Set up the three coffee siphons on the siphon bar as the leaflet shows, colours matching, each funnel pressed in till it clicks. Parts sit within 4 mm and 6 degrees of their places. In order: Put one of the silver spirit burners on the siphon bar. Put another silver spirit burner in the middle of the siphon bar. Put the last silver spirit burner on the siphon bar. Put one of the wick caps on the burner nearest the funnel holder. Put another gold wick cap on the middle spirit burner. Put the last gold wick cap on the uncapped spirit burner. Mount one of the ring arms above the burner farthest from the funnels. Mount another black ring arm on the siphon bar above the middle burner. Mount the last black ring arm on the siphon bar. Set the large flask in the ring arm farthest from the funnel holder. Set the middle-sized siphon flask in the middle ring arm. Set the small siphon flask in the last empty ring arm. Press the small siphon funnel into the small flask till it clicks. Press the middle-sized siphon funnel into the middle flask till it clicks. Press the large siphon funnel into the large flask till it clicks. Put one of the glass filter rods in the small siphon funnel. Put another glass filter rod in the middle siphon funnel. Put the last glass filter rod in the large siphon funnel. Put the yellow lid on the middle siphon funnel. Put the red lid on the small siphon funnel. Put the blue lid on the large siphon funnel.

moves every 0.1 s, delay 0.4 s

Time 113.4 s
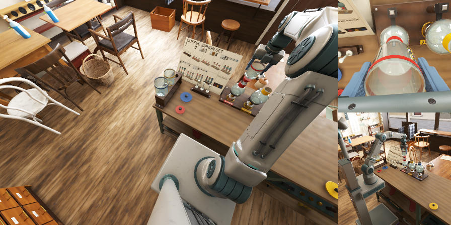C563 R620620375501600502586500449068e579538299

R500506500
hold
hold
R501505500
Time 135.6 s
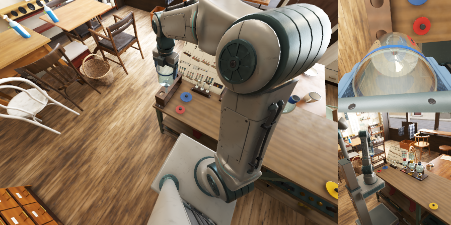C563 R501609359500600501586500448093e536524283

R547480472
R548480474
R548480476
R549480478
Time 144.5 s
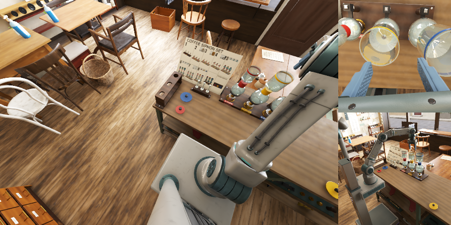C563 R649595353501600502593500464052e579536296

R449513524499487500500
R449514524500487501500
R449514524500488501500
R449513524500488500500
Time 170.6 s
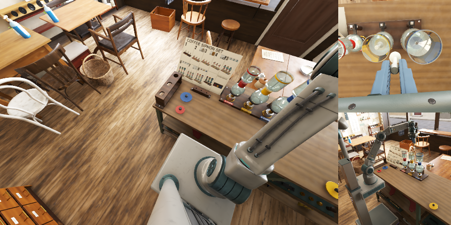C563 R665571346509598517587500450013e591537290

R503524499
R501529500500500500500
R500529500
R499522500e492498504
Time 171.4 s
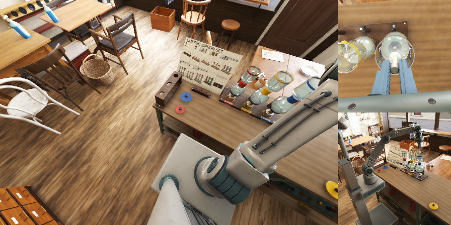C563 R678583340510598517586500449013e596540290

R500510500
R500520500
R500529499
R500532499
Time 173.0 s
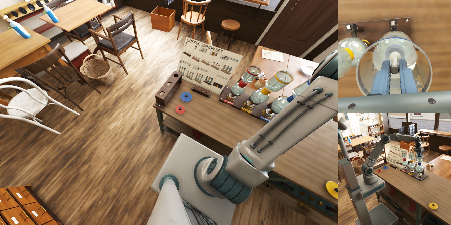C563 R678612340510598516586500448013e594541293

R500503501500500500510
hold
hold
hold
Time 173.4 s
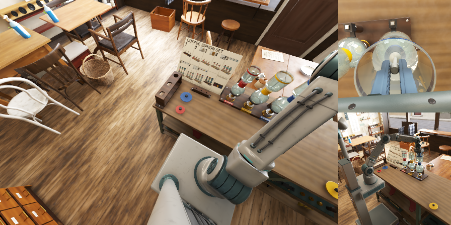C563 R678614340510598517586500448013e594541293

R500494499
R500485500
R500474500
R500465500
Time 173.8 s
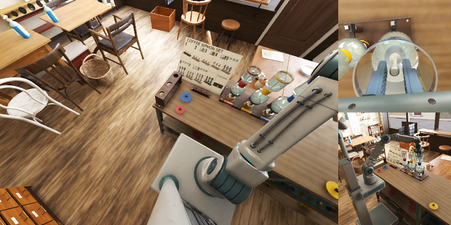C563 R678615340510598517586500448023e594541293

R501461496
R504460489
R509470478500502501500
R514487467500505501500e504496490
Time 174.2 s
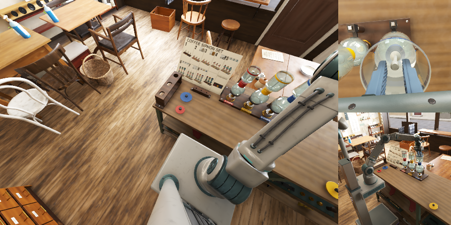C563 R678605340510598517586500449023e593540292

R519506458500507500519e504496490
R520520455500508500500
R520529454500508500500
R519534455500509500500
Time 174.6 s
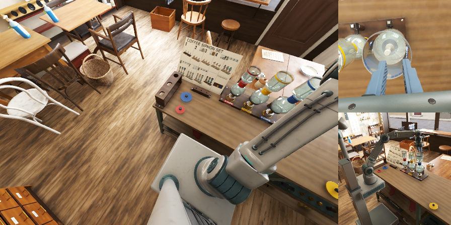C563 R681593332510598516584500446023e595538288

R518535456499510500500
R518535456499510500500
R519535456500510500500
R519534456500510500500
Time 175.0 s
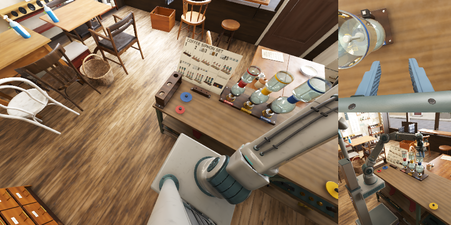C563 R690604313512598515577500436042e597537283

R519534456499510500500
R518535456499510500500
R519535456500511500500
R519534456500511500500e523518493
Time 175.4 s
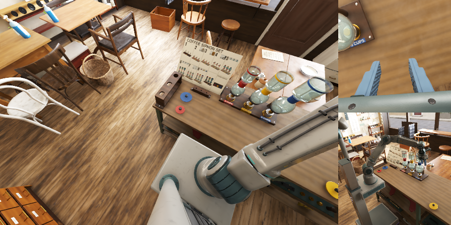C563 R696617297514598513568500427042e602539280

R518535456500510500500
R518535457500510500500
R518534456500510500500
R519534456499510500500
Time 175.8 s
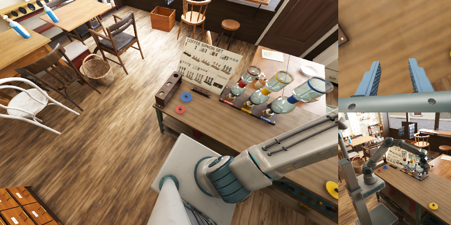C563 R704631278515598511556501417042e611544277

R518535457499510500500
R518535457500509500500
R518535456500508500500
R518535456500508500500
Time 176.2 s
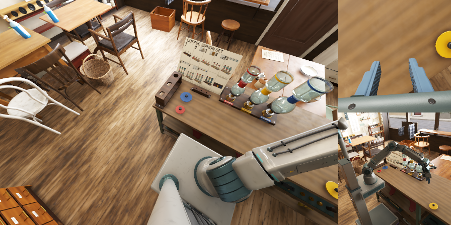C563 R713648258516598508542500409042e624556270

R518534458500507499500
R517532461500505499500
R513528468500504500500
R509523478500502500500
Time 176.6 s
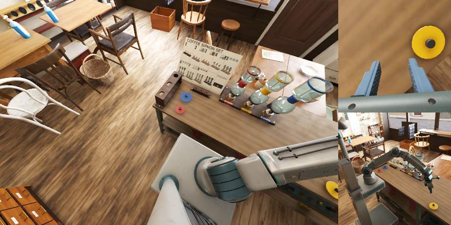C563 R719661242516599505531500405042e632565263

R505515488e505516494
hold
R500501499
hold
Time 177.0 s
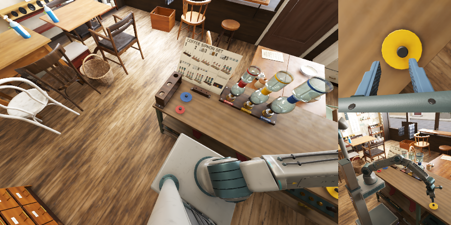C563 R726675226516599505524501403042e641581251

R500500500
R503502501
R506507501
R507515500
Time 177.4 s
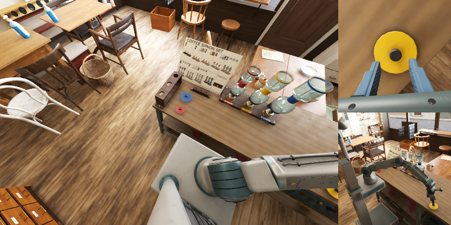C563 R727676224517599504524500403042e642583251

R506522500
R504522500
R502517500
R500510500
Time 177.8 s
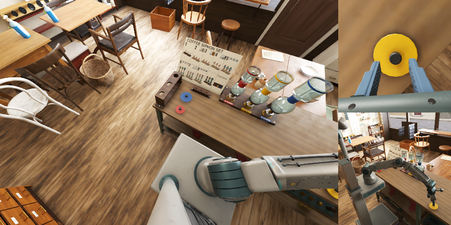C563 R728679225516599504524500403042e643587250

R500505500
hold
R500500500
R499499500500500500460
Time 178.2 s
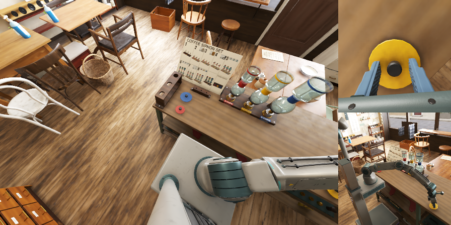C563 R730686225517599504524500403042e644592248

R500499501500500500460
R500500501500500500470
hold
hold
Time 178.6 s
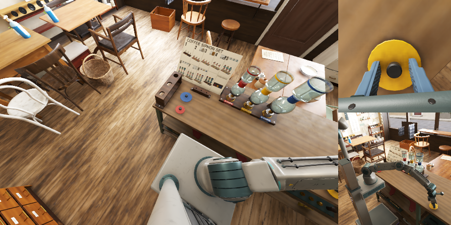C563 R730687225517599504524500403042e644593248

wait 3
R500491500
R499480500
R497466502
R493457505
R487451510
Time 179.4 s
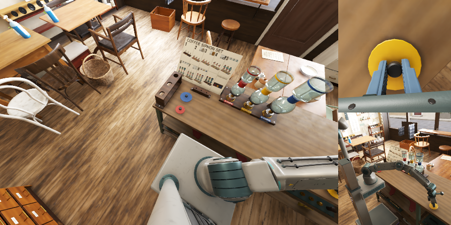C563 R729687225517599504524500403021e644592248

R480451515
R475454521500500500500e477454525
R471458524
R469462527
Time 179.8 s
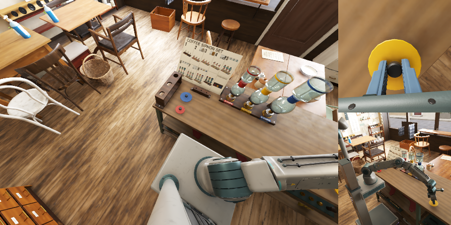C563 R728675226517598505524500403021e642584250

R467465530
R465469532
R465472535
R466474536
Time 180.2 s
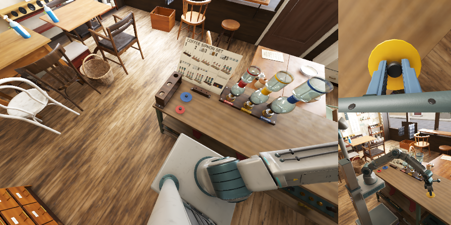C563 R719656234517598504524500403021e632564259

R466474537
R467474539500500500500
R468474539e462477516
R469474540501500500500e463480514
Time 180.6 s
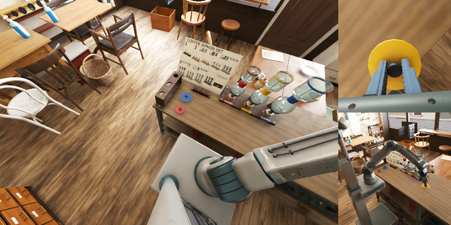C563 R703641249517598504524500403021e614545270

R470474540
R471474541
R473474542
R474474543
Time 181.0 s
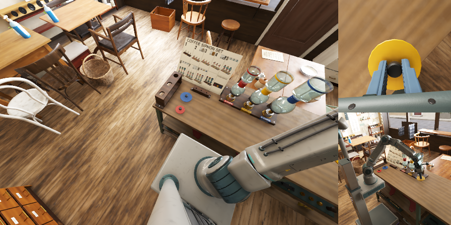C563 R691632263518598504524500403021e602537275

R475474543
R476474543
R477474544
R478474545501500500500
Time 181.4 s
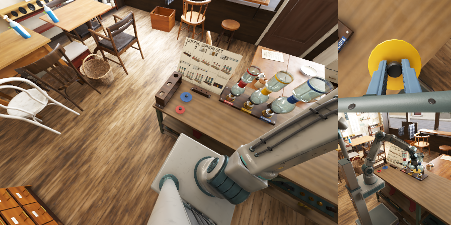C563 R677619282518598505524500403021e584528279

R479475546
R480475546e485500510
R481475547
R482475548
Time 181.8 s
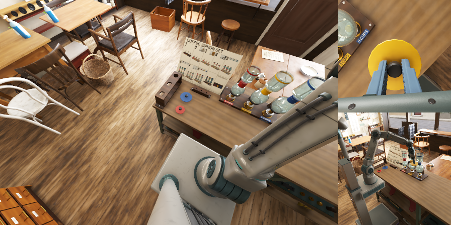C563 R668610298518598505524500403021e576525280

R484475547
R485476548
R485480550
R487487552
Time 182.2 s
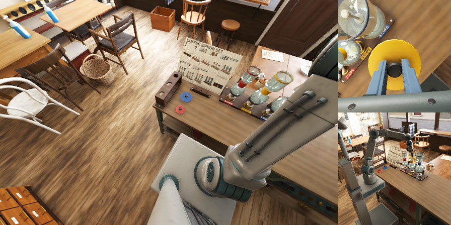C563 R660599317518598505524501403021e569525283

R488496551
R491511542
R494523530
R497526517
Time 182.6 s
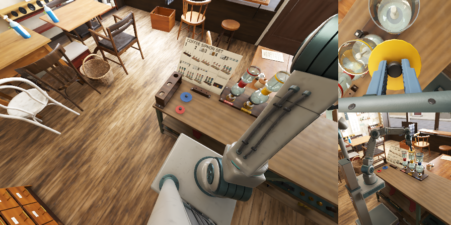C563 R653589340518598505524501403021e568530293

R499522507501500499500
R500512501
hold
R500500500
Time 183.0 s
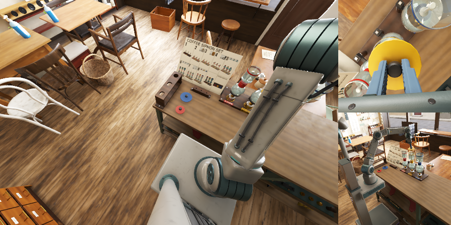C563 R650593355517598505524501403021e569535299

hold
R500501499
R501506498
R501511498
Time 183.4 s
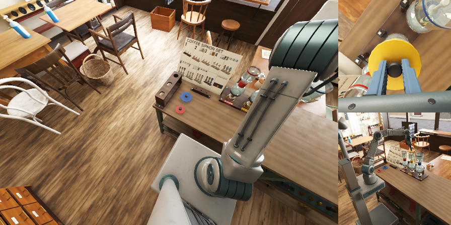C563 R649599357518598506524501403021e568536301

R501514498
R500514499e498504505
R500512500
R500509501
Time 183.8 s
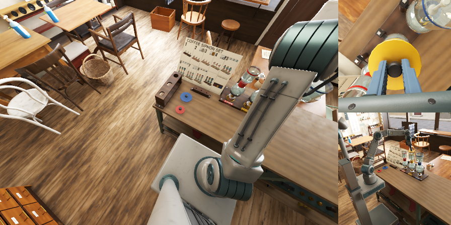C563 R649601357518598506524501403021e568536301

R500505500
hold
hold
hold
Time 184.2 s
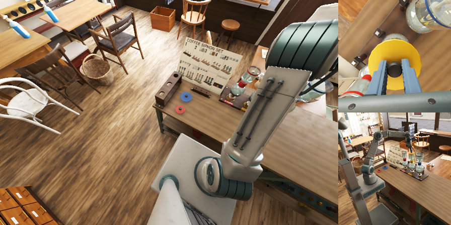C563 R650606356518598506524501403021e568537302

R501501500500500500515
hold
hold
hold
R500495500
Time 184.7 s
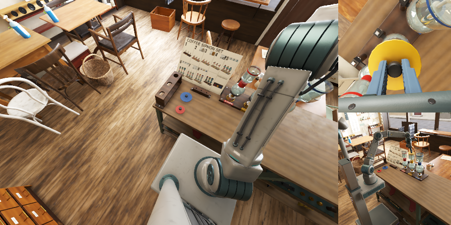C563 R650606356518598506524502403021e568537303

R500487500
R497478500
R492473499
R482479499499498500500
R470493499499496501500
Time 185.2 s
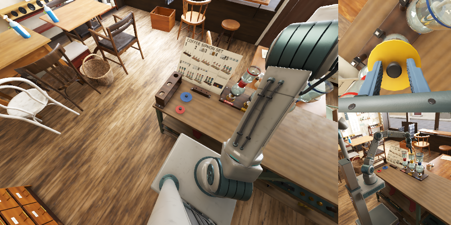C563 R650606356518598506524502403036e568537303

R461509499499493502500
R455520499500491502500
R453527499500490502506
R452529499499489502500
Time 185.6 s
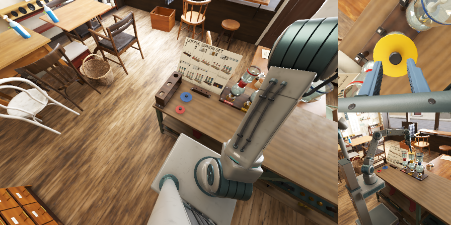C563 R646597356518598506525501403036e566534300

R452529498498488502500
R452530498498487502500
R452530498499487502500
R452529499499487502500e486496493
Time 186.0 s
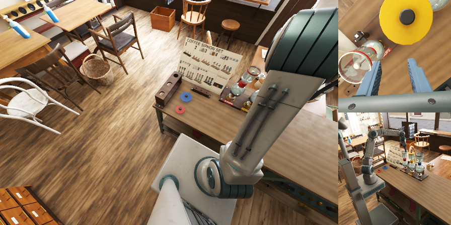C563 R628604356515599508537502407042e557528293

R452529499498487502500
R452529498498486502500
R453530498498486502500
R453529498498486503500
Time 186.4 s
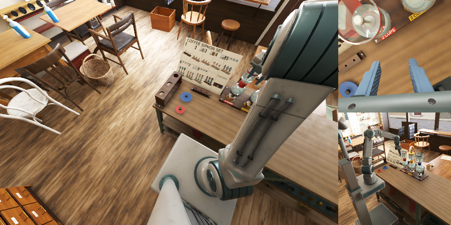C563 R606618355511599508555501416042e549525286

R452530499498486502500
R452530498498487502500
R452530497498487502500
R453529498498487502500
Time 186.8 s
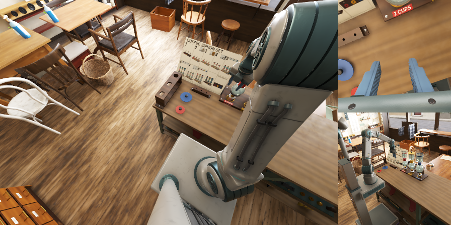C563 R588629354507599507569500427042e545525286

R452529498498487501500
R452529498498487501500
R452530498498488501500e480512513
R453530498498489501500e478514514
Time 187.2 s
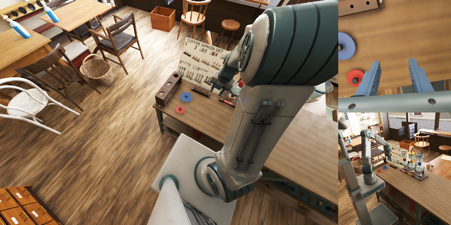C563 R566643353503600505583500444042e539527289

R452530498498489501500e478514514
R453530498499490501500e479515515
R457532498499493501500e479518515
R463533498499496501500e480520516
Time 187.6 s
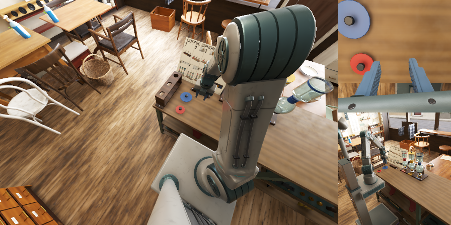C563 R546655352501600502591499460042e531532295

R474531499
R486526500
R494517499
R498507500
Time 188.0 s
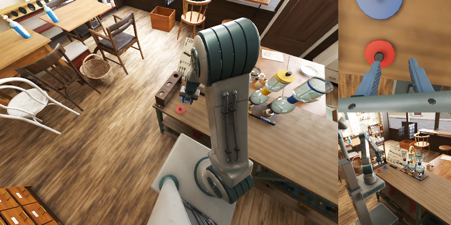C563 R529667352501600500596499471042e524537300

hold
hold
R501510499
R501520498500499500500
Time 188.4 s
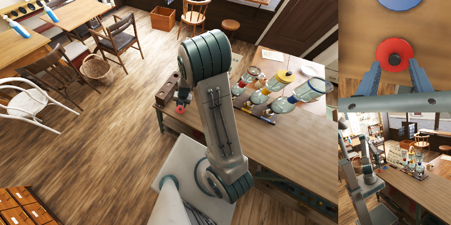C563 R522677351500600500596500472042e520544305

R501524498
R501520500
R500511500
R500504500
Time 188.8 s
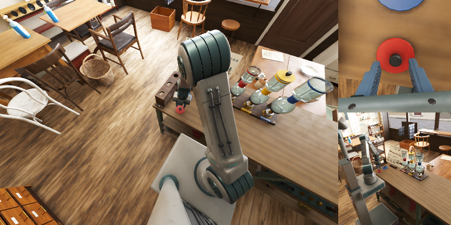C563 R521681351500600500596500472042e520546308

hold
R500500499500500500460
R500500500500500500460
R500499500500500500467
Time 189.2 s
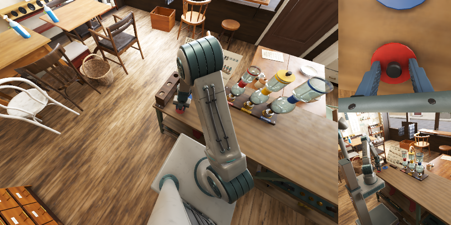C563 R522687351500600499596500473042e520550311

hold
hold
hold
R501491500
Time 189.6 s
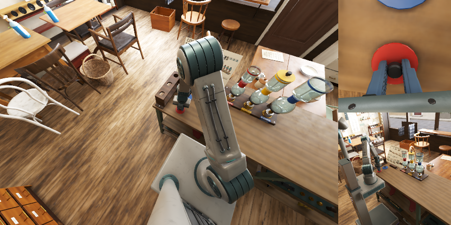C563 R522687351500600500596500473021e520550311

R502480500
R507467502
R514459503
R524455505
